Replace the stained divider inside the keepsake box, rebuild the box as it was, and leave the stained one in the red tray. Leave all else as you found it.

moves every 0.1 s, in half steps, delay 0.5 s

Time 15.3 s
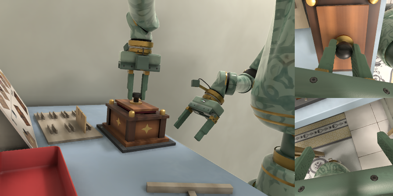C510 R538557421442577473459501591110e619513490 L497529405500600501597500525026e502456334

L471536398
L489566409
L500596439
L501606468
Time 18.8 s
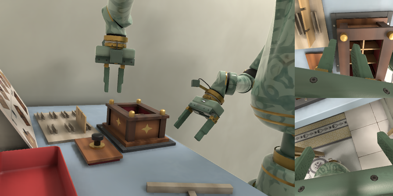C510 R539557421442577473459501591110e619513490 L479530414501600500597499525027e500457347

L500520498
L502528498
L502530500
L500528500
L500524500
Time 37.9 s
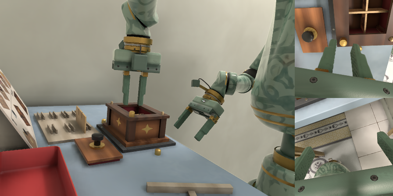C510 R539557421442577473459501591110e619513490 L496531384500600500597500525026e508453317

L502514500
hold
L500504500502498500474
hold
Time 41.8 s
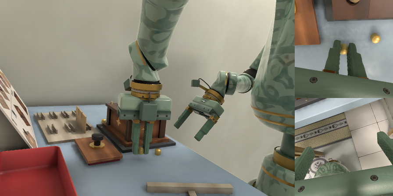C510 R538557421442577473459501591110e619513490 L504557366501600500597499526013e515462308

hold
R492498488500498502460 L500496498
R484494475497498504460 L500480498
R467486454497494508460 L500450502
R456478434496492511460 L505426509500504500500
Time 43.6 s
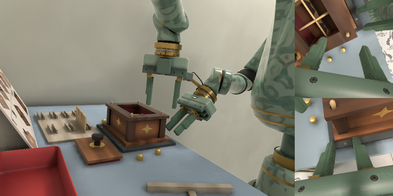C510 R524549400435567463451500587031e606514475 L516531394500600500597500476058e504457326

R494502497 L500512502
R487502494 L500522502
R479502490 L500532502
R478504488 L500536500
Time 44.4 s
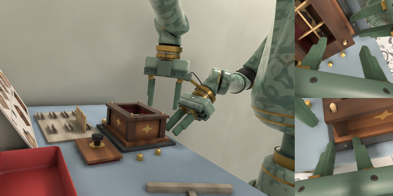C510 R522550399435567463451500587031e604513475 L516535396500600500597500474058e504459328

L500502500
R502502498500500500469 L500502500500500500460
L500502500500500500460
L500502500500500500460
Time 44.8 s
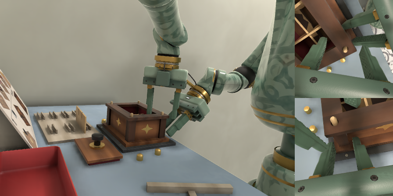C510 R518550397435567463451500587031e601512472 L516540396500600500597500474058e505461328

R500502500 L500502500500500500490
L500502500500500500490
L502502500500500500490
hold
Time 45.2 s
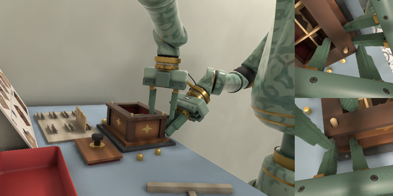C510 R518550397435567463451500587017e601512472 L516540396500600500596500473044e505462328

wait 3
R500506500 L500500500502500502500
R500510500 L500500500503500505500
R500514500 L500500500505500507500
R502518500 L500500500505500509500
R502520500 L500498500503500509500
L500500500503500507500
hold
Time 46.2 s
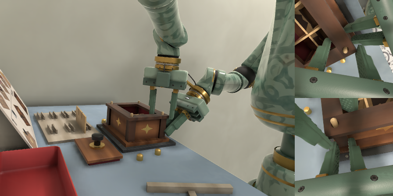C510 R518550397435567463451500587017e601512472 L516540396499600501596501474044e505462328

L500502500
hold
hold
L500492500
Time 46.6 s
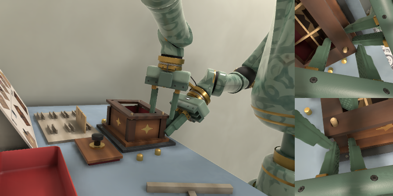C510 R518550397434565463451500587017e601512472 L516539396493600503596507474044e505462327

L500482500
L500474500
L500472500
L500470500
L498474498
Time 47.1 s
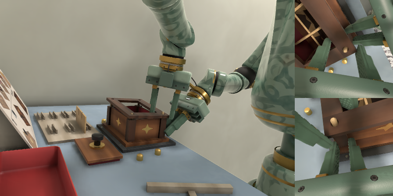C510 R518550397434565463451500587017e601512472 L516539396493600504596508474044e505462327

L498486498
hold
L500504500
hold
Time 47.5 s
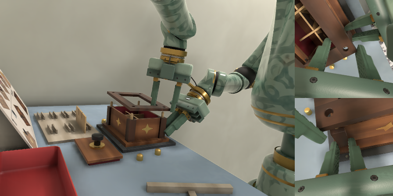C510 R518550397434565463451500587017e601512472 L516533396492600504596508474044e505459326

R500518500 L498504502
R500512500 L486500510500502500500
R502504500503498496514 L472498522500504500500
L446496542498508498500
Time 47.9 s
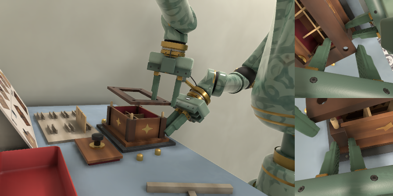C510 R518550397434565463451500587017e601512472 L516531396493600504596508474044e505457326

R500502500 L425496562498512498500
L413494585498514498500
R502502500 L412496599498516498500
R511498506 L420498612498518498500
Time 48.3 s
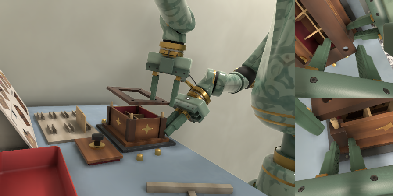C510 R518550397435566463450500587026e601512472 L514531398493600504596508472044e504457327

R522494514 L435504621500518498500
R522486524 L455524624500516498500
R517476533500500500469 L472550617500514498500
R500460547 L482586592500510500500
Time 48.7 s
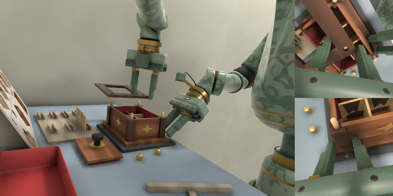C510 R518550397435567463450500587031e601512472 L497530414496600502593504463044e500457342

R486452558 L490610561500506502500
R483458550 L495608530502504502500e540552562
R488470534 L498588512502502502500e532538538
R495486515 L500558502
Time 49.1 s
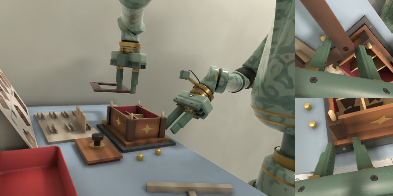C510 R522547401435567463450500587022e604512477 L486534438500600501588500452044e502462369

R499498504 L502536500500500502510
L500516500
hold
hold
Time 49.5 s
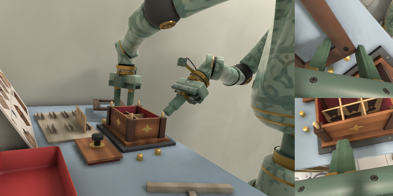C510 R519538411435567463450500587000e603508486 L485554447500600501586500449044e511473384

hold
hold
hold
L500488500
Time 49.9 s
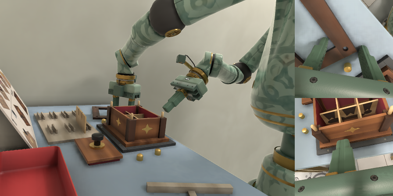C510 R519537412436567463450500587000e603508486 L485558447500600501586500449054e513475386

L500470498
L501438496
R500500500 L504412489500504500500
R494496501500496500500 L508398465500512500500
R484490501498490502500 L515406434500520498463
R467480505495478505500 L519440400498528498500
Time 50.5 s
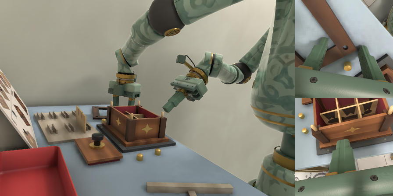C510 R519537412436567463450500587000e603508486 L485557447499600501586501449054e512475385

R452472506495468507500 L525480378498536498500e479478375
R428476506495468507500 L526510371498540500500e491490373
R411490501495476505500 L528524371498538500500
R412510495497486504500 L527530379498536498500
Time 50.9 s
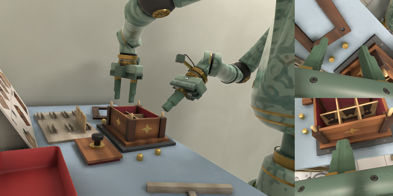C510 R518536412436567461448500586000e602508487 L486539442499600501583502445051e505467376

R428524492 L522526394498532498500
R453526492 L517520422498524500500
R475520494 L512512451498514500500
R488512498 L506508477
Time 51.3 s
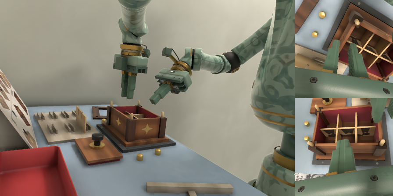C510 R507532413442562447432500574000e592498493 L490534418499600501567502426017e500461351

L503504492498502498500
hold
R502502498
L502504500
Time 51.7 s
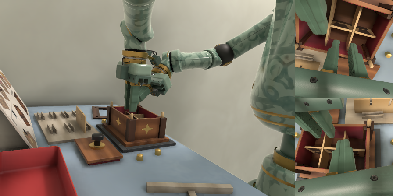C510 R493536411444561444429500571000e581491485 L495539398499600501551501414017e504462329

R508506489 L500512500
R514510480 L500522498
R517512472 L502530498
R515514474 L502534500
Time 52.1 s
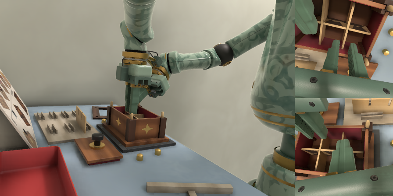C510 R492536411444561444429500571000e580491485 L495539397500600500550500413017e505462329

R511518484 L500532500
R503518492 L500526500500502502483
R500518498 L500516500
R500516500
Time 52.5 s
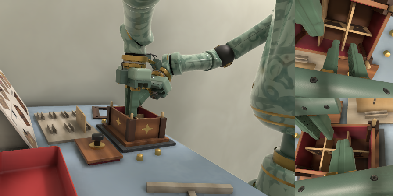C510 R494538407444561444429500571000e581493483 L495542397501600500550500413017e505464329

R502514502500502498500
R502514502
Re496494499
hold
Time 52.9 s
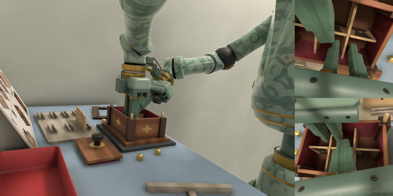C510 R495540405444561444429500571000e582495481 L495547397500600500549500413004e505466330

hold
hold
hold
L500496500
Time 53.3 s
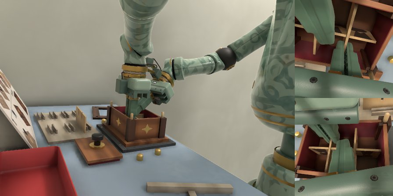C510 R495541405443560444430501571000e582495481 L495547397500600500549500413003e505466330

L500486500
R502514502 L500478500
L502472500
L502466500
L500462500
L500456500
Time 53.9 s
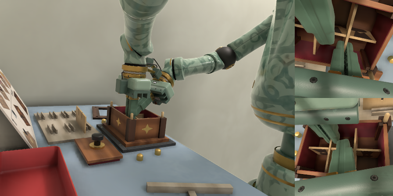C510 R495541405443560444430501571000e582494481 L495547397500600500549500413003e505466330

L500452500500500498500
L500458500
L500472500
hold
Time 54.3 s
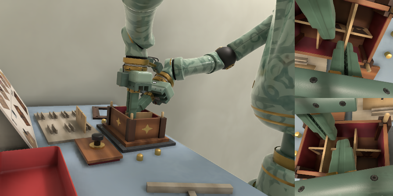C510 R495541405443560444430501571000e582494481 L495541397499600500549500413003e505463329

hold
hold
L500502500
L498502500
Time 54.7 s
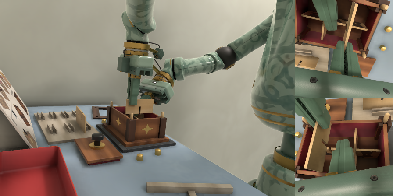C510 R495541405443560444430500571000e582494481 L495532397500600500549500413003e504459327

L489500494
L476498486
L454494470
L435492453
L425490428
